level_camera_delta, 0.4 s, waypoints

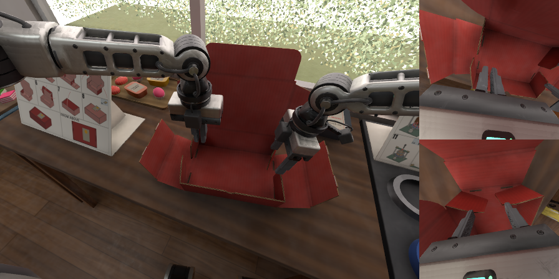R 182 406 284, -17 98 2, -6 1 -100, 67. L -25 362 318, 4 100 1, 98 -4 -18, 7. Base. Head 8 50. Camera 500, 0 76 65, 100 0 0

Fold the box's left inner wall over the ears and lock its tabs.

R501505500499500500501 L409482512499500486493 B500500500
